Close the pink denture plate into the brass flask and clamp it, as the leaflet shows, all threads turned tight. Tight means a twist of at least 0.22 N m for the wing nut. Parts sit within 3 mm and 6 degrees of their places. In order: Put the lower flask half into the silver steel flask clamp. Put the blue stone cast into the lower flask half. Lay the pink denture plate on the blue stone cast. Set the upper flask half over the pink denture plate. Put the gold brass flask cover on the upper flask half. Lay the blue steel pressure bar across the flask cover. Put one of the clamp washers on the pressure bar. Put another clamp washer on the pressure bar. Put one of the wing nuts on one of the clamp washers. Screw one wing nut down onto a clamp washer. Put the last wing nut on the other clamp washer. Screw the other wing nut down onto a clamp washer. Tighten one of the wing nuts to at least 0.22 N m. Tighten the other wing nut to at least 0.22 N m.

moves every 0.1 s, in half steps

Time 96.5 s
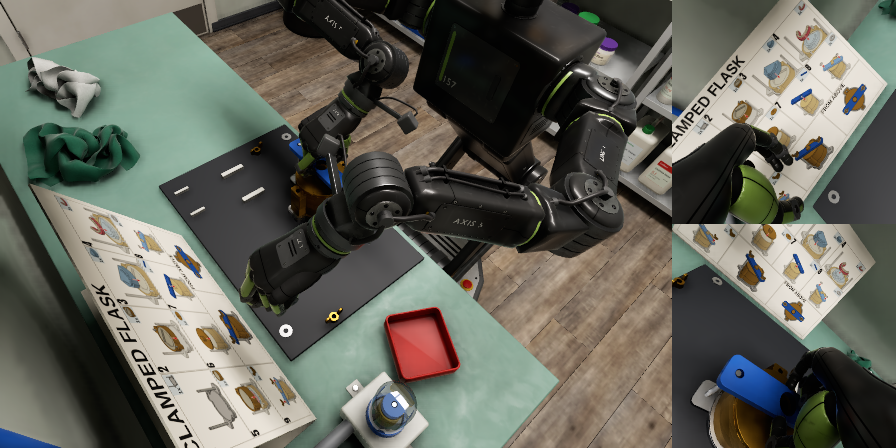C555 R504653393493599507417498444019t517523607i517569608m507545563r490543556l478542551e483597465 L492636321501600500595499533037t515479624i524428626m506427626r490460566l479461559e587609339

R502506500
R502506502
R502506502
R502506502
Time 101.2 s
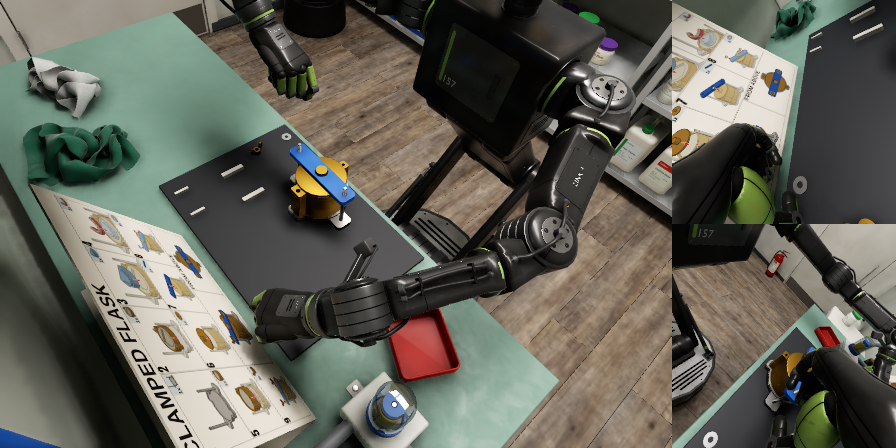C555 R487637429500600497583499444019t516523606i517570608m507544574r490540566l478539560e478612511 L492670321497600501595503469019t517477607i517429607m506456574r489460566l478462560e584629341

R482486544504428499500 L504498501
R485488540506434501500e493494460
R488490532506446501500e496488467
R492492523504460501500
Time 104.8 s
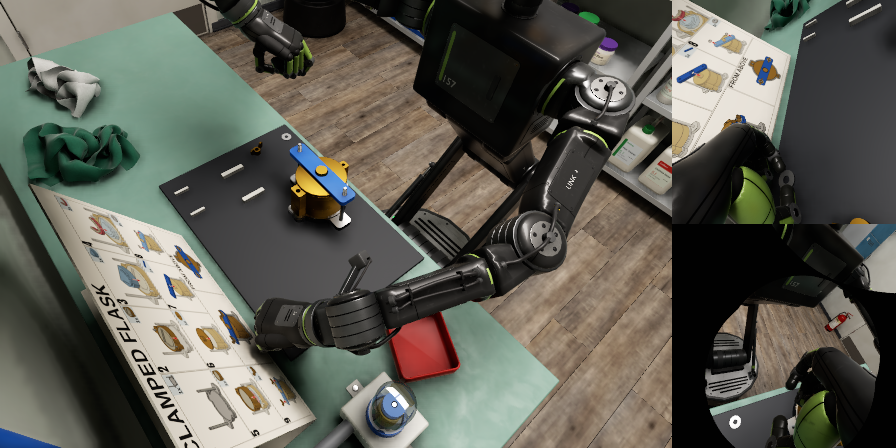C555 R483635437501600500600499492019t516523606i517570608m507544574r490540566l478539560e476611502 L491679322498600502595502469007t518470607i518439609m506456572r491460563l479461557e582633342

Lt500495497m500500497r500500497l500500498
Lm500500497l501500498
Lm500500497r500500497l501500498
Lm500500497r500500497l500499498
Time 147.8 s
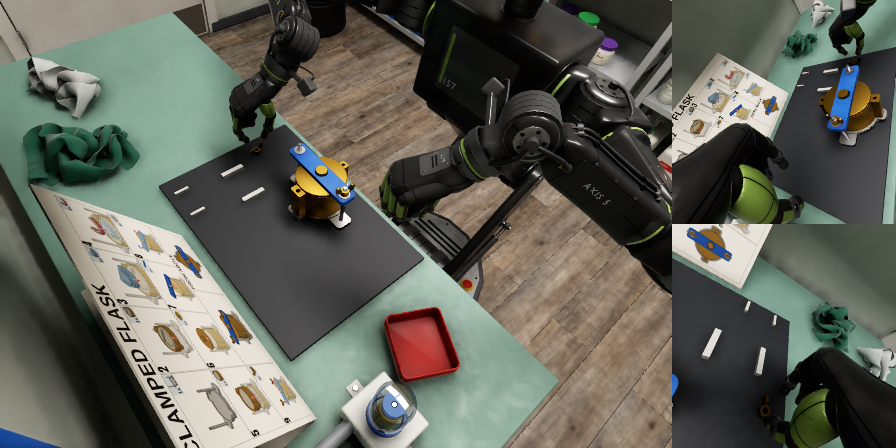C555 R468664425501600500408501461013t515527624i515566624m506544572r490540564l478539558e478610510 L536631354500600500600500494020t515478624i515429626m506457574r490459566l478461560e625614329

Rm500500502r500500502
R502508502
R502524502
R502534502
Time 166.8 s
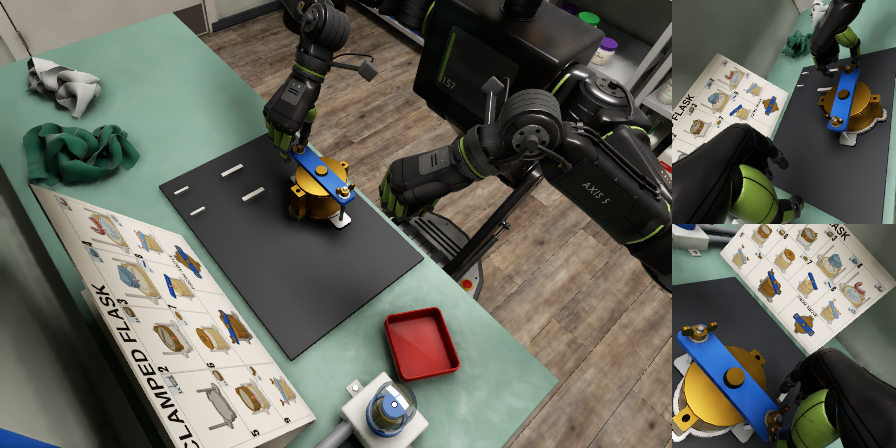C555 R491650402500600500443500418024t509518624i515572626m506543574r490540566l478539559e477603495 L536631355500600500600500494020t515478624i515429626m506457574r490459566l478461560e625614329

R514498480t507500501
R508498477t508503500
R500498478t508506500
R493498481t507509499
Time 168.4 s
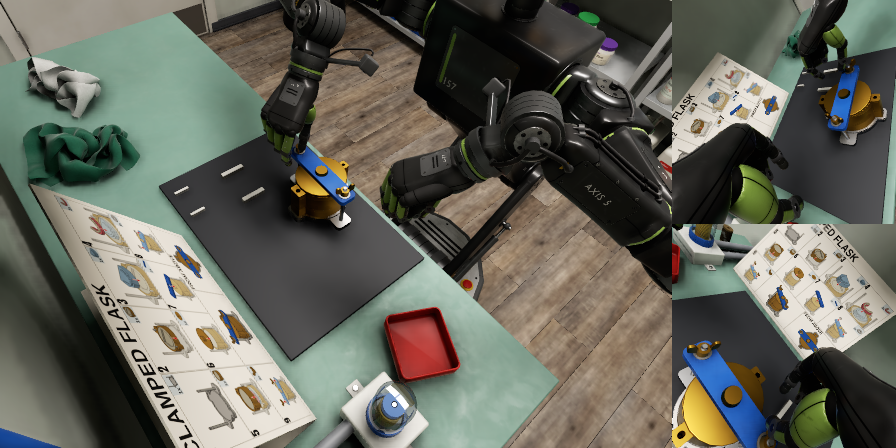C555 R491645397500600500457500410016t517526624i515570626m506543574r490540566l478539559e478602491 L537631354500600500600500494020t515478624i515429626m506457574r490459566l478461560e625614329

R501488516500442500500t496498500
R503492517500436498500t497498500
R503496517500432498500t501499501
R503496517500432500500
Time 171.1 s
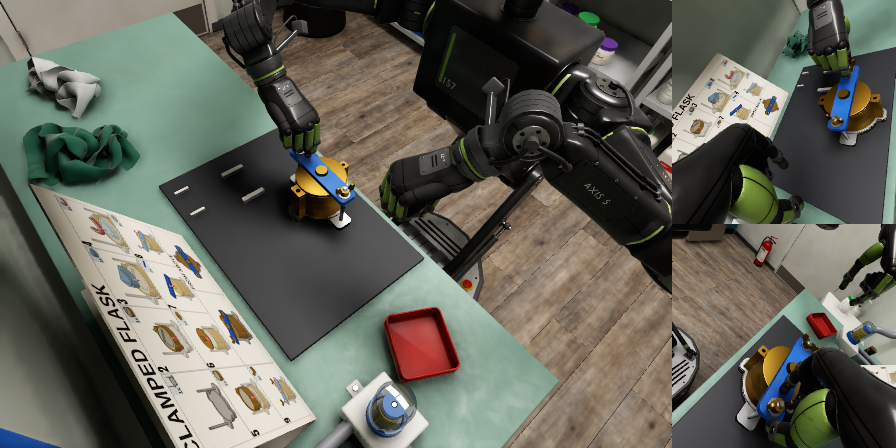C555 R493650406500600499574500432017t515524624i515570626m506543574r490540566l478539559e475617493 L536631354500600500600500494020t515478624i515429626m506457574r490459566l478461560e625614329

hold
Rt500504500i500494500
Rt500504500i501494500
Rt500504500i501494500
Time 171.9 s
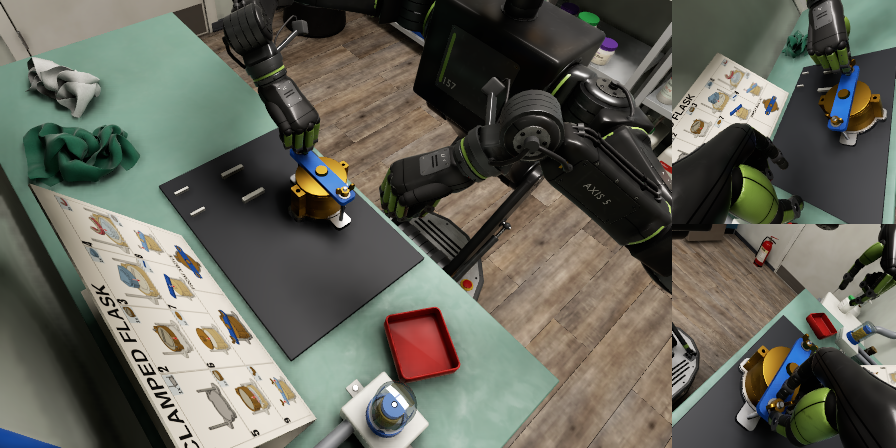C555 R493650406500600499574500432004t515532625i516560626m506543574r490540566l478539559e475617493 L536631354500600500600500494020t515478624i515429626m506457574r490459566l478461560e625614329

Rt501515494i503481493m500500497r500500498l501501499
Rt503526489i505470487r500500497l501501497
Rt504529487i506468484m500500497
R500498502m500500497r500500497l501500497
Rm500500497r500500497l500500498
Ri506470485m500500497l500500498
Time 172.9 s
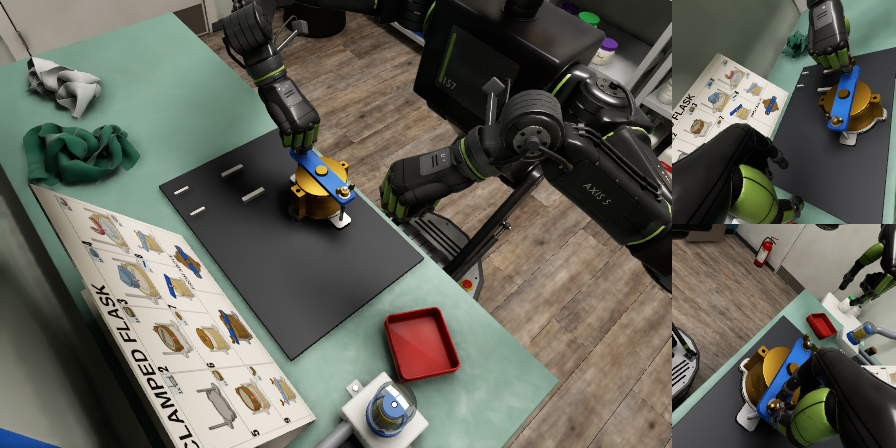C555 R493650405500600499574500432002t514534624i516557626m506544566r491541558l479540553e475617493 L536631354500600500600500494020t515478624i515429626m506457574r490459566l478461560e625614329

R500498502500504500500m500500497
R500498502500516500500r499501499l500501499
R500498502500528500500
R500498502500534502500m500501498r499501499l500501499
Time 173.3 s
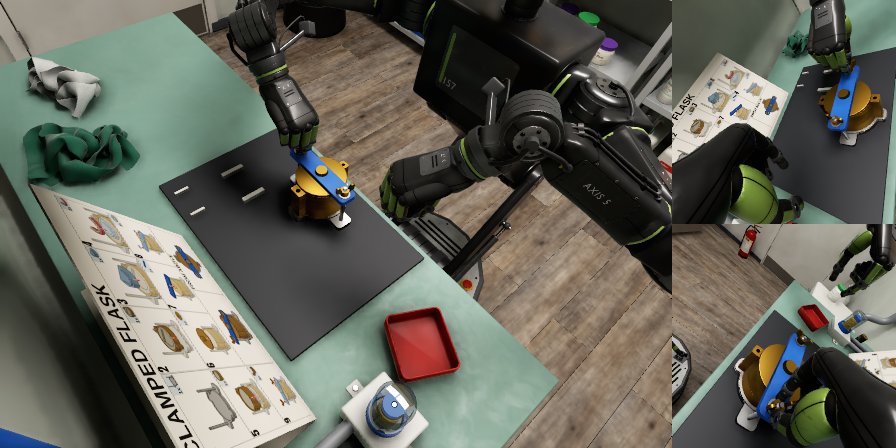C555 R493650405500600499563499423002t514534624i516557626m507544564r490542557l478541552e475617495 L536631354500600500600500494020t515478624i515429626m506457574r490459566l478461560e625614329

R500498502500536502500e503484527
R500498502500538500500
R500498502500538500500
R500498502500536500500
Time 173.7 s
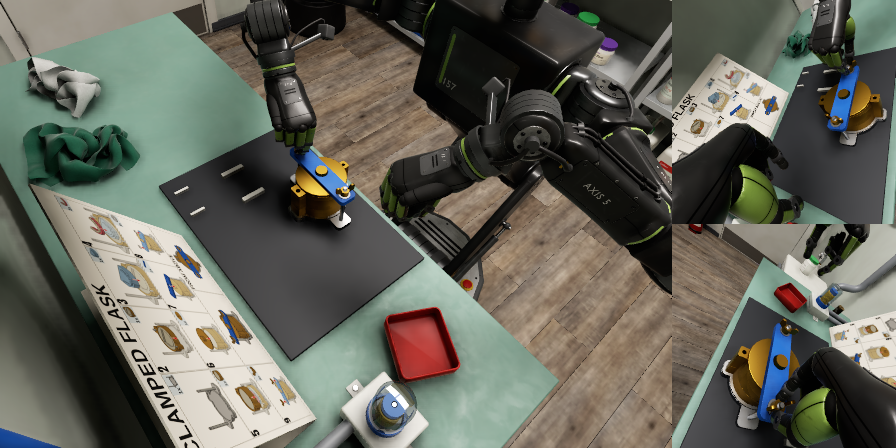C555 R493650405500600499540499408002t513534624i516557626m507545562r490542556l478542551e476614500 L536631354500600500600500494020t515478624i515429626m506457574r490459566l478461560e625614329

R500498502500536500500
R500498502500536500500
R500498502500536500500t508529487r500501499
R499498504500536502500
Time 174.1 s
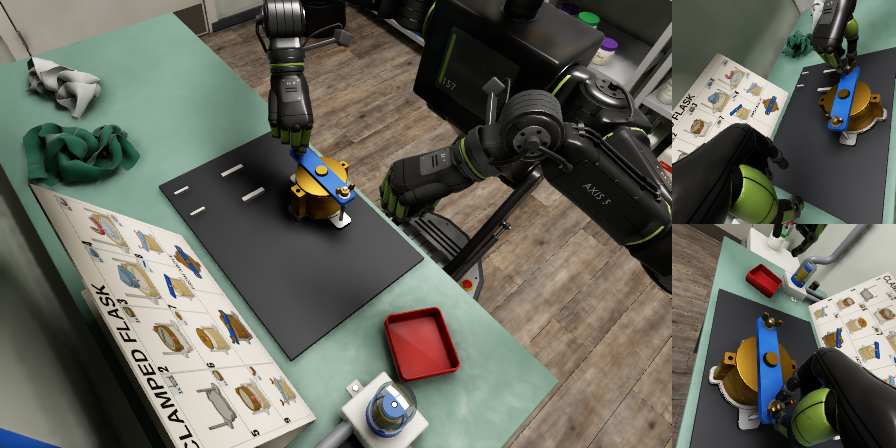C555 R493650405500600499517499401002t512534624i516557626m507545562r490542556l478542551e477612503 L536631354500600500600500494020t515478624i515429626m506457574r490459566l478461560e625614329

R499498504500536502500
R499498504500536500500
R499498504500536500500e502482498
R499500504502538500500
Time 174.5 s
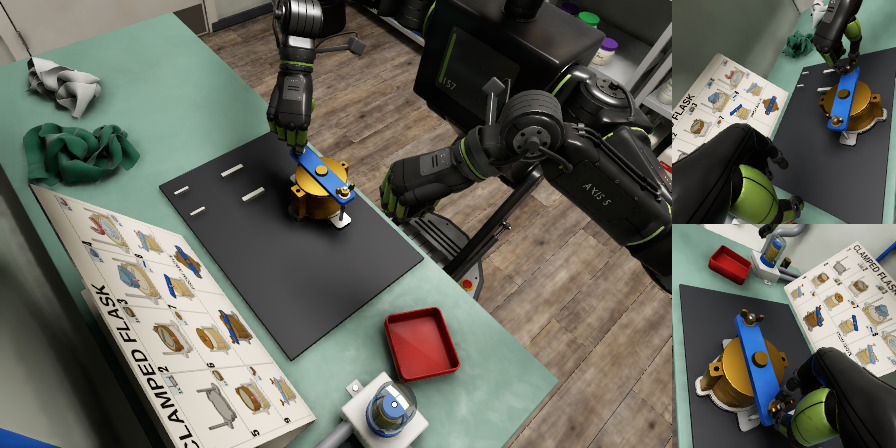C555 R493650405500600499487499401002t512534624i516557626m507545562r490543556l478542551e477609504 L536631354500600500600500494020t515478624i515429626m506457574r490459566l478461560e625614329

R499500504502536500500t510529487i506471485
R499498504500536500500
R499498504500534500500
R499498504502522502500
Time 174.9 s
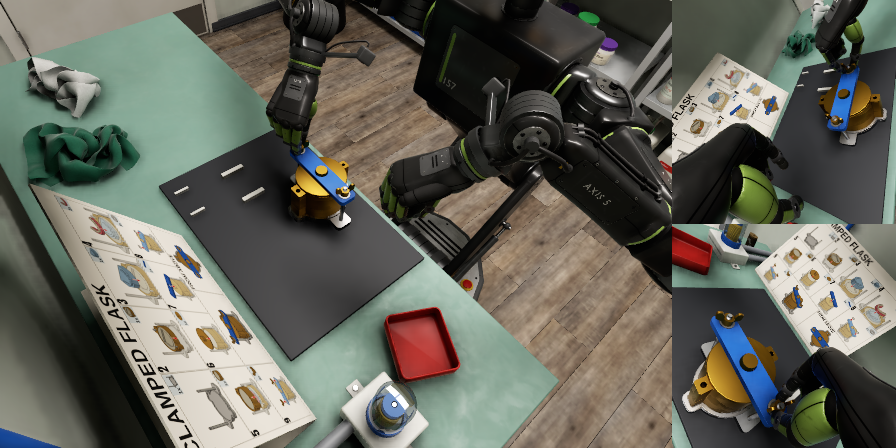C555 R493650405500600499463499407002t513534624i516557626m507545562r490543556l478542551e477607502 L536631354500600500600500494020t515478624i515429626m506457574r490459566l478461560e625614329

R499498504502508502500
hold
hold
R501498504502514500500
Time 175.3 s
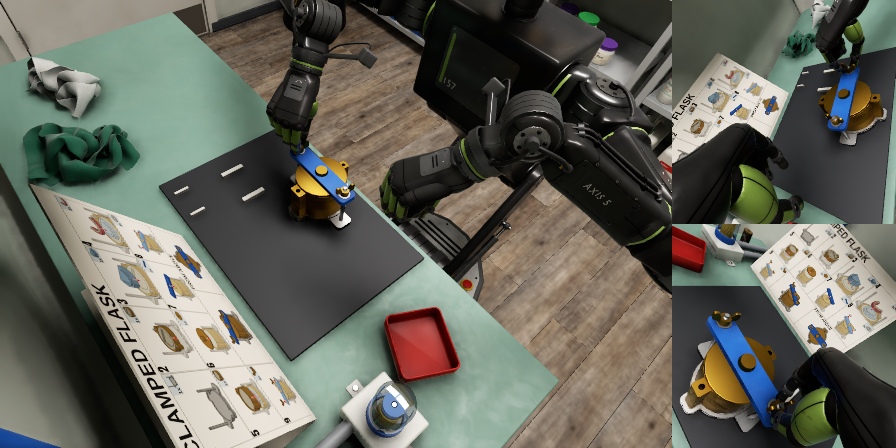C555 R493650405499600499460499408002t514534624i516557626m507545562r490543556l478542551e477607501 L536631354500600500600500494020t515478624i515429626m506457574r490459566l478461560e625614329

R501500504502526500500
R501500504502530500500
R506498503500532498500
R506498501500532500500e503482474
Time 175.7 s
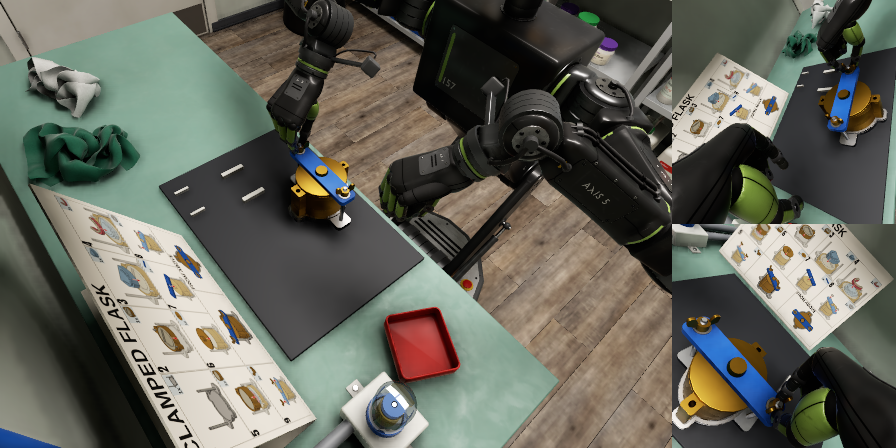C555 R492650406500600500440500420002t514534623i516557625m507545562r490543556l478542551e477605497 L536631354500600500600500494020t515478624i515429626m506457574r490459566l478461560e625614329

R506498503502530500500
R504498503502532500500t510529487
R504498503500532500500
R504498503500532500500
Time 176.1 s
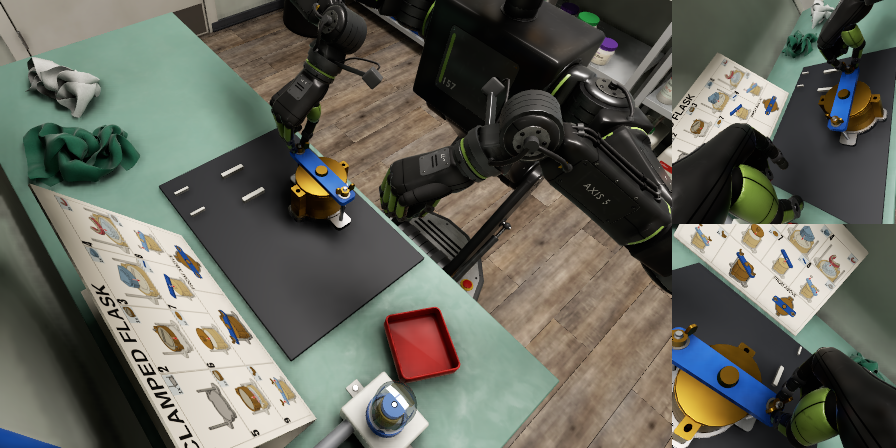C555 R492650406499600500423499437002t514534624i516557626m507545562r490543556l478542551e478602492 L536631354500600500600500494020t515478624i515429626m506457574r490459566l478461560e625614329

R504498503500530500500
R504498503502532500500
R504498503502532500500
R504498503500532500500
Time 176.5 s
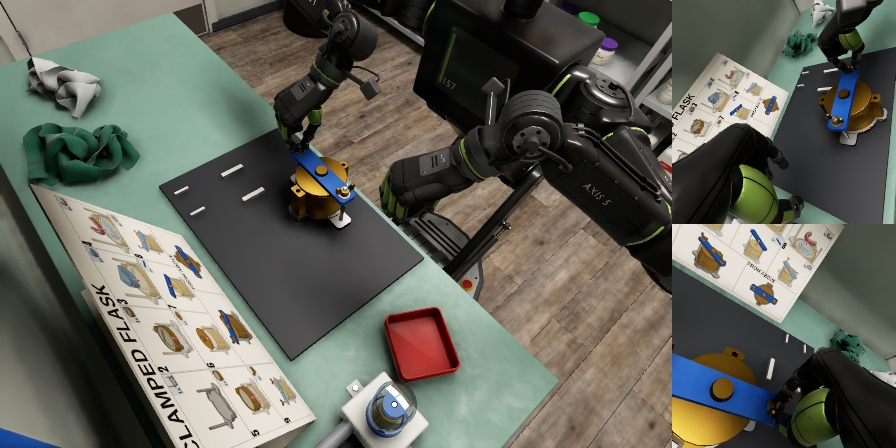C555 R492650406499600500411500454002t512534623i516557625m507545562r490543556l478542551e478600485 L536631354500600500600500494020t515478624i515429626m506457574r490459566l478461560e625614329

R504498503500530500500e508486469
R504498503502518500500t514529487
hold
hold
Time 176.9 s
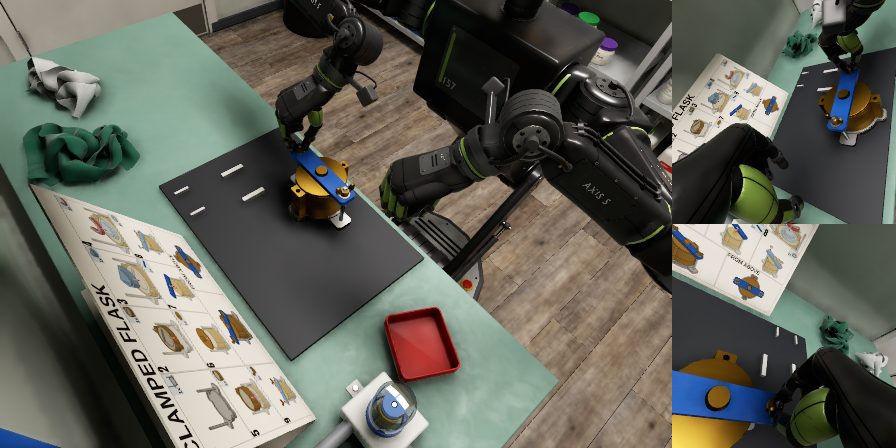C555 R492650406499600501406499467002t515534624i516557625m507545562r490543556l478542551e479598481 L536631354500600500600500494020t515478624i515429626m506457574r490459566l478461560e625614329

hold
hold
hold
hold
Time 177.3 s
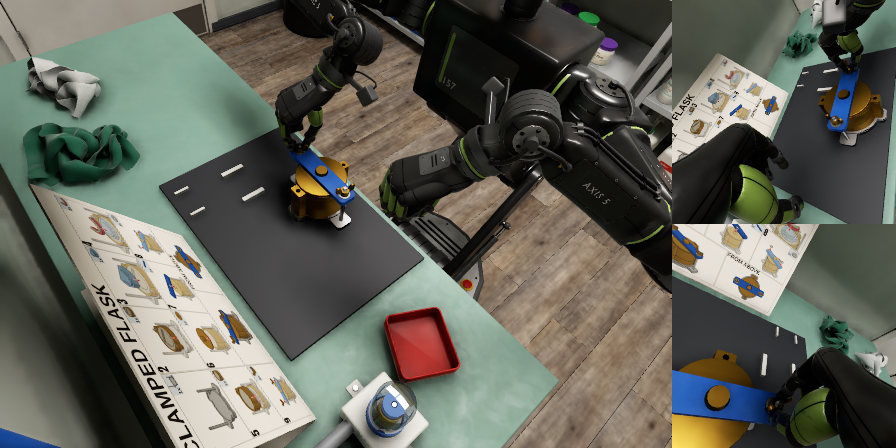C555 R492650406499600501406499467002t516534624i516557625m507545562r490543556l478542551e479598481 L536631354500600500600500494020t515478624i515429626m506457574r490459566l478461560e625614329

hold
Rt508529487i506472486
hold
hold
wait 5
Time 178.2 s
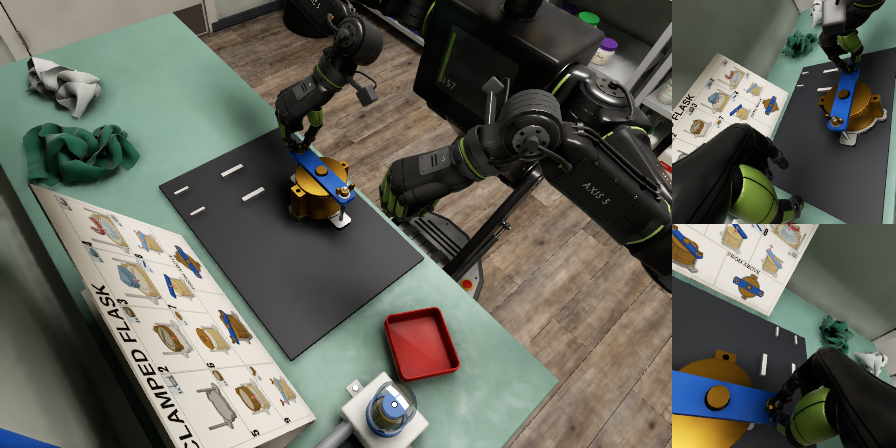C555 R492650406499600501406499467002t516534624i516557625m507545562r490543556l478542551e479598481 L536631354500600500600500494020t515478624i515429626m506457574r490459566l478461560e625614329

R504498499498512498500
R504498499499524496500
R504498499498530498500
R504498499500530500500e511482473
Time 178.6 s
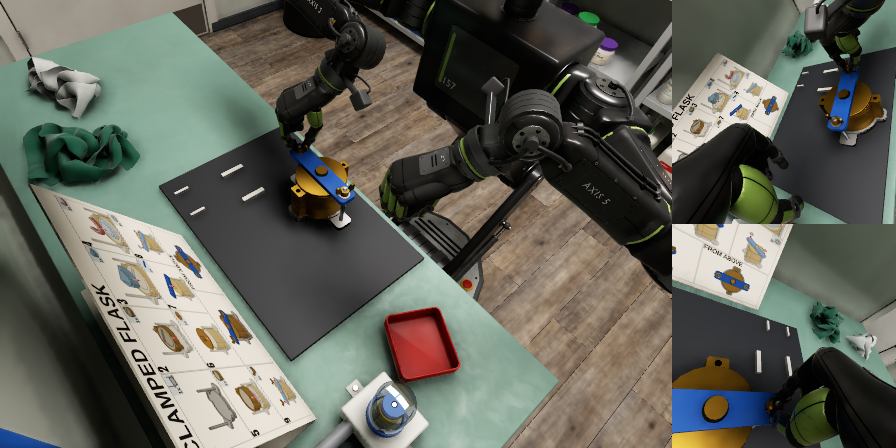C555 R492650406501600500401501484002t515534624i516557625m507545562r490543556l478542551e480598478 L536631354500600500600500494020t515478624i515429626m506457574r490459566l478461560e625614329

R505498497500528498500e517468473
R505498497500528498500e519464475
R504498499500530500500e519468475
R504498499500530500500e523466474
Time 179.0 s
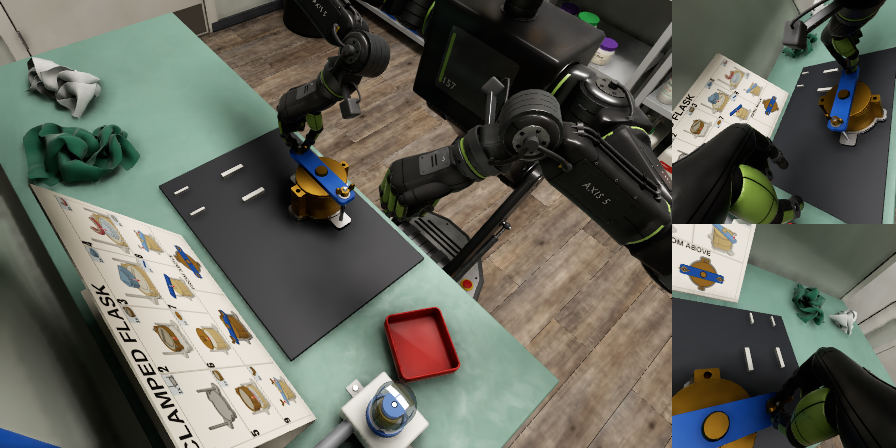C555 R493650406501600500400501506002t514534624i516557625m507545562r490543556l478542551e484591473 L536631354500600500600500494020t515478624i515429626m506457574r490459566l478461560e625614329

R502498498500530500500e523466476
R502498498500530500500e523468476
R502498498500528500500e523474476
R502498498500528498500
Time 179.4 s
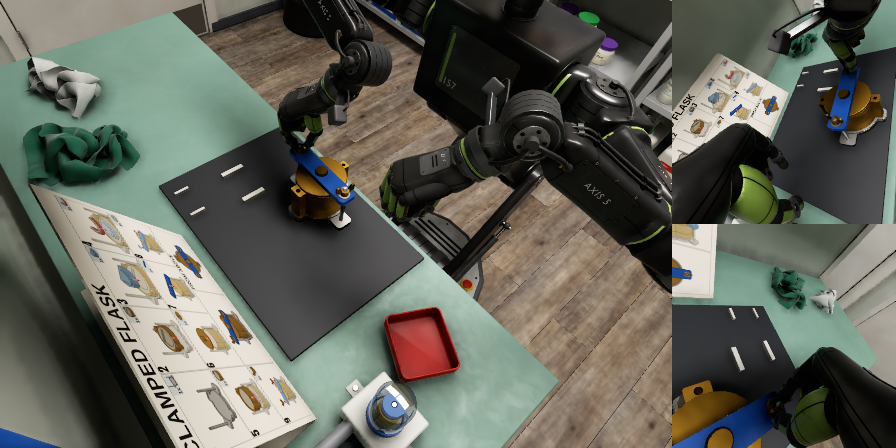C555 R493650406501600500404500527002t513534624i516557625m507545562r490543556l478542551e489584468 L536631354500600500600500494020t515478624i515429626m506457574r490459566l478461560e625614329

R502498498500530498500e520482477
R502498498498528500500e524476478
R502496498498518500500
hold
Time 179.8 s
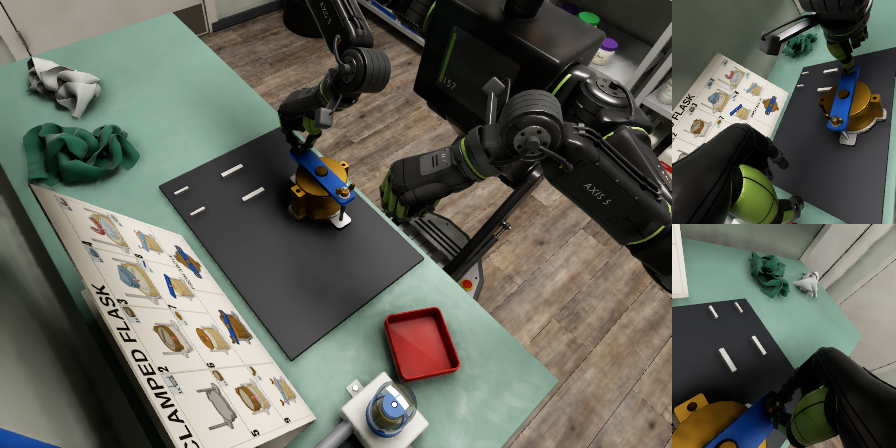C555 R493650406501600500409501542002t514534624i516557626m507545562r490543556l478542551e492580464 L536631354500600500600500494020t515478624i515429626m506457574r490459566l478461560e625614329

Rt511529486
hold
R500498498500502500500
R500498498500512500500
R502496498498524500500
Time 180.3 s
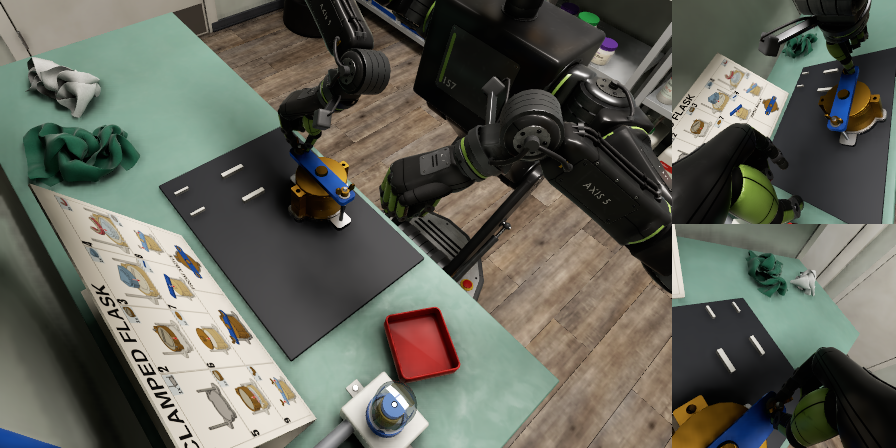C555 R493650406501600500411500546002t514534623i516557625m507545562r490543556l478542551e493581463 L536631354500600500600500494020t515478624i515429626m506457574r490459566l478461560e625614329

R502496498498530498500e516490480
R502498498500532498500e524480478
R500496498498532500500
R502496498498530500500
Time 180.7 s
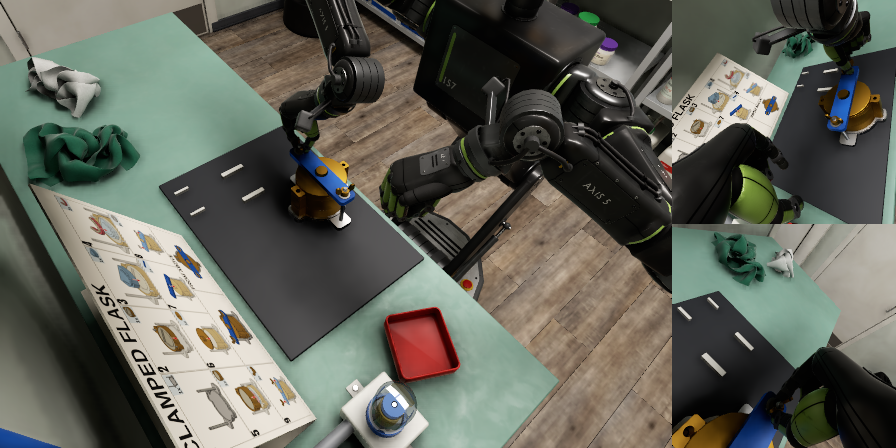C555 R493650406501600500422501562002t513534623i516557625m507545562r490543556l478542551e496578459 L536631354500600500600500494020t515478624i515429626m506457574r490459566l478461560e625614329

R500498498500530500500
R500496498500532498500t514530486
R502496498498532498500
R502498500498530500500
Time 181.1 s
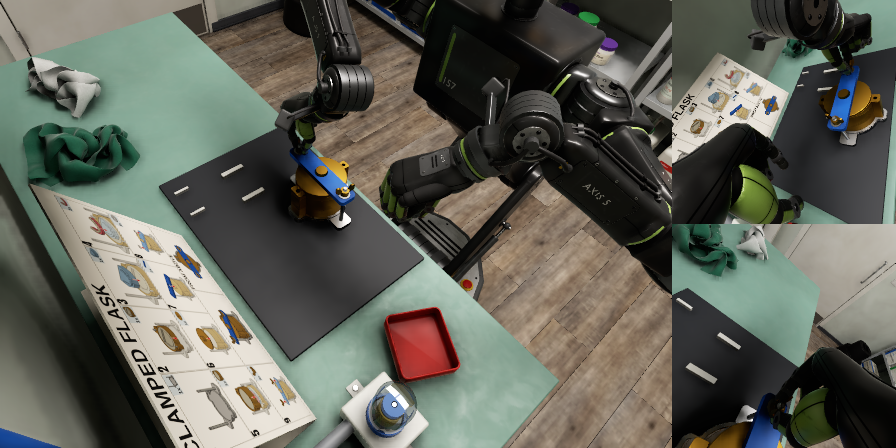C555 R493650406501600500440501580002t514534623i516557626m507545562r490543556l478542551e497580456 L536631354500600500600500494020t515478624i515429626m506457574r490459566l478461560e625614329

R502496500500522500500
R504496501500516498500
R504498501498512498500
R504498501498512500500t516531486i506471486
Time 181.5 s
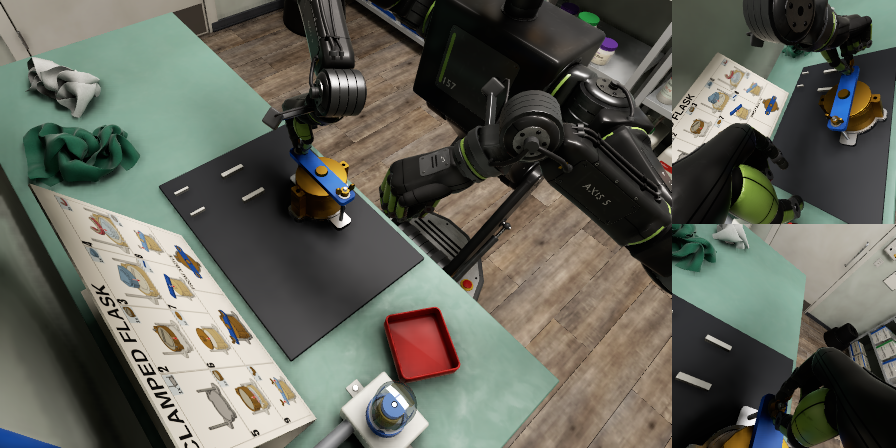C555 R493650406501600500450500587002t511534623i516557626m507545562r490543556l478542551e497581455 L536631354500600500600500494020t515478624i515429626m506457574r490459566l478461560e625614329

R502498502500498500500
hold
Rt518532485
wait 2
Rt512520493i503482493
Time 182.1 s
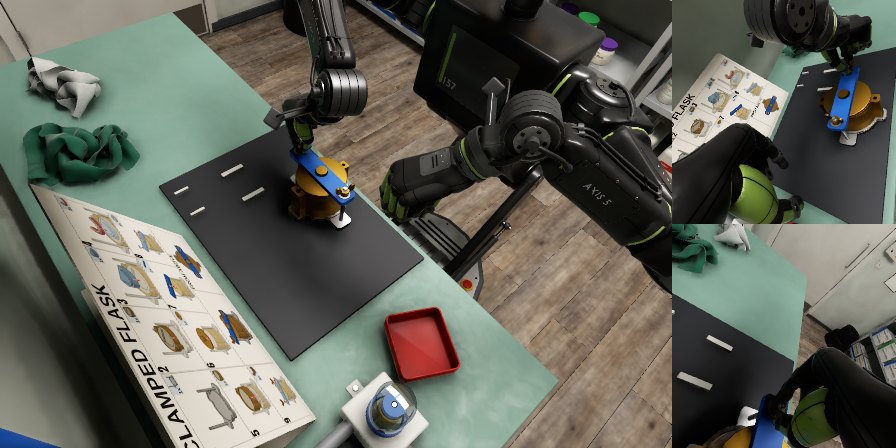C555 R493650406500600500449500586002t511534623i516557626m507545562r490543556l478542551e497581455 L536631354500600500600500494020t515478624i515429626m506457574r490459566l478461560e625614329

Rt502503499i500497499
Rt500498500i500502500
Rt501496500i500504500
Rt502493500i499509499m500500502r500499501l500499501
Rt505489501i499513499r500499502
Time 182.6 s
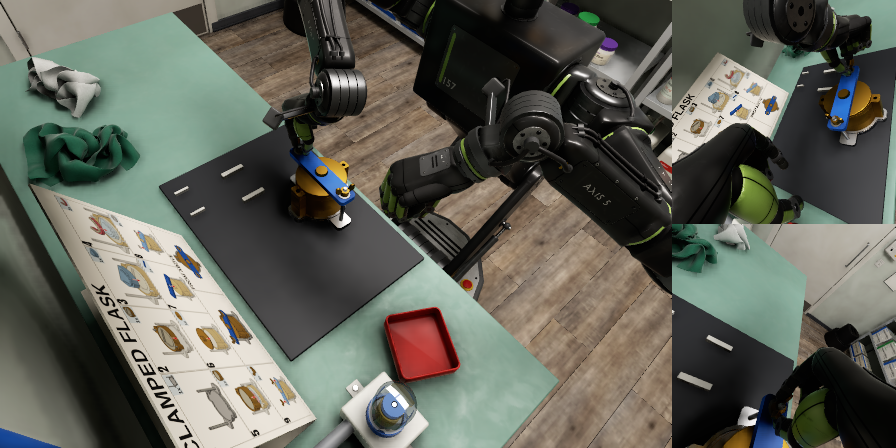C555 R493650405500600500450500586006t509531623i516559626m507545562r490543556l478542551e497581455 L536631354500600500600500494020t515478624i515429626m506457574r490459566l478461560e625614329

Rt506489501i498513499m500500505r500498506l501498505
Rt506492501i498510500m500498508r500499504l501499504
Rt502500500i499503500m500498508l501498504
Rt500504500i500497501m500500506r500500502l501499503
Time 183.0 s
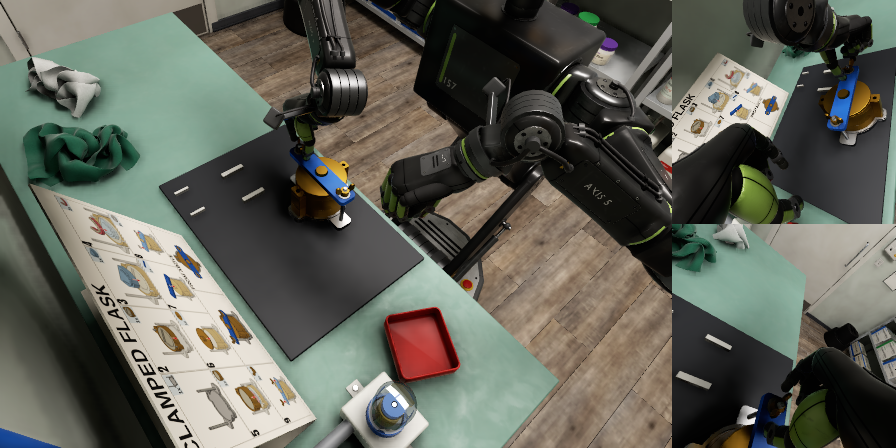C555 R493650406501600500450500587024t516519624i514574625m507543571r490541561l479539556e497581455 L537631354500600500600500494020t515478624i515429626m506457574r490459566l478461560e625614329

Rm500501503
Rr500500502l500500502
Rt500502500r500500502
Rt500502500r500500502l500500501
Rt499500500i501498500r500500503l500500501
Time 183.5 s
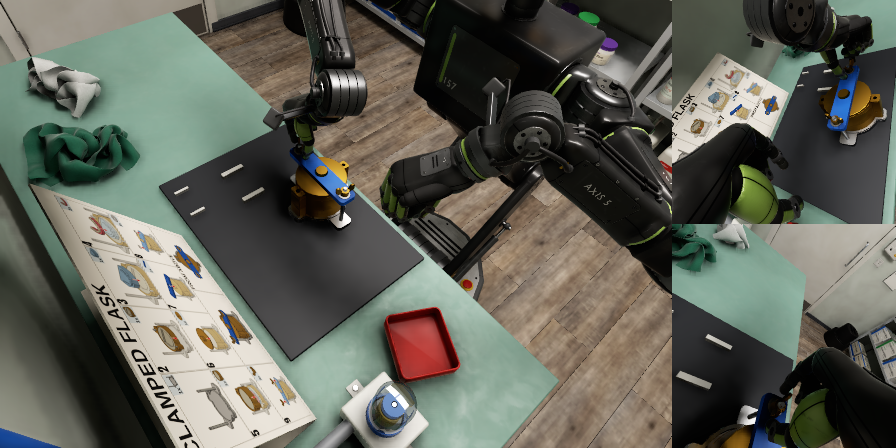C555 R493650405501600500450500587019t515523624i515570626m507544574r490541564l479539559e497581455 L537631354500600500600500494020t515478624i515429626m506457574r490459566l478461560e625614329

R499498506t500504499i501494499r500500501
R497498508m500500497r500500498l500501498
Ri500495499l501501498
R499498504i500498500m500500497r500500497l501501497
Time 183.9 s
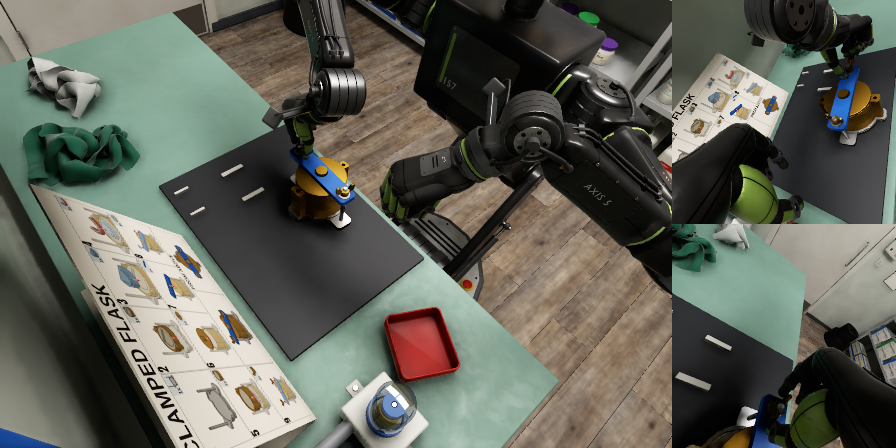C555 R493650406501600500450501587018t514522624i516566625m507544571r490541563l478539557e497581455 L537631354500600500600500494020t515478624i515429626m506457574r490459566l478461560e625614329

Rm500500497r500500498
Rt501504500i499500500
Rt501503500m500500499
R499496504i500501500m500500501 Lt500498500i500502500
R499484504t501502500r500500501l500500501 Lt500495499i501506499m500500499r500500499l501500499
R499470504500498500500m500500502 Lt500498500i500502500m500499500r500501500l501500500
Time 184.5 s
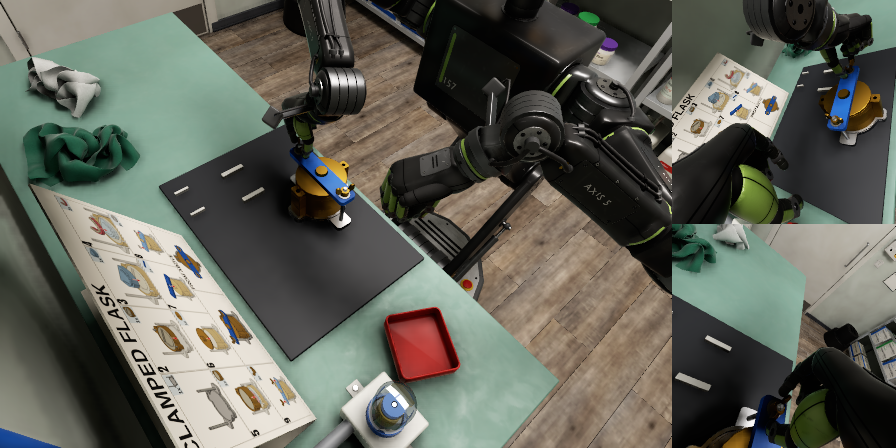C555 R493649406501600500450500587019t514522625i515567625m507544570r490541562l479540556e497581455 L536631354500600500600500494017t516476624i515430626m506457574r490459566l478461560e625614329

R494462511500488500500r500500502l500500502
R489462518500476500500m499500502e507470530 Lm500500501
R481468529498460500500i500502500m499499503r500500502l500499502e508458546 L496500509500490500500
R473470536498446500500r500500502l500500502e496464568 L489504516500478500500
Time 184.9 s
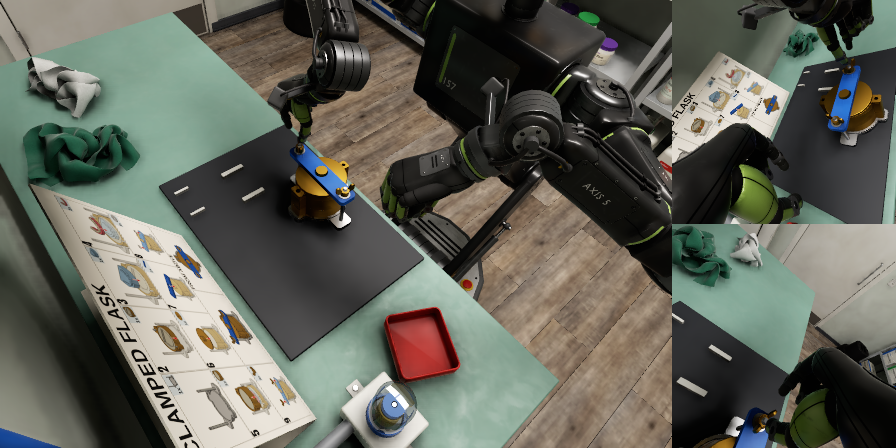C555 R490642409501600500435501576017t515524624i516568625m506544572r490541564l479539558e498574463 L536631355500600501600500497017t515475624i515431626m506456574r490460566l479461560e624614329

R479478529500458500500m500500502r500500502 L489504516498480500500
R491492515500482500500l500500501 Lr500499500
R500498502
hold
